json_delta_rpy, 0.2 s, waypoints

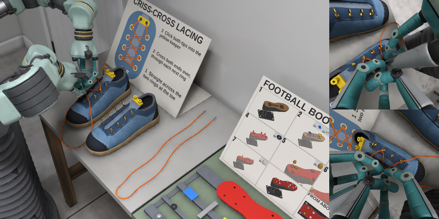R 472 25 119, 44 36 -82, -72 -41 -57, 12, tips 0 24 115, 7 4 145, -8 5 145. L 485 37 120, -17 -41 -89, -82 -44 36, 11, tips 0 -28 100, 4 -3 145, -6 -4 145. Base. Camera 423 -1027 1000, 22 68 -70, 95 -31 0

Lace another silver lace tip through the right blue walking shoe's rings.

{"right": {"position": {"x": 0.0, "y": 0.0, "z": 0.1}, "grip": 0.00, "thumb": {"thumb_x": 0.0, "thumb_y": -0.1, "thumb_z": 0.2}, "index": {"index_x": -6.2, "index_y": -3.3, "index_z": -3.0}, "middle": {"middle_x": 6.6, "middle_y": -3.9, "middle_z": -2.6}}, "left": {"position": {"x": -0.1, "y": 0.0, "z": 0.0}, "grip": 0.12, "index": {"index_x": -14.2, "index_y": 2.2, "index_z": -8.6}, "middle": {"middle_x": 15.9, "middle_y": 3.2, "middle_z": -9.6}}, "base": {"forward": 0.0, "left": 0.2, "turn_left": 0.0}}
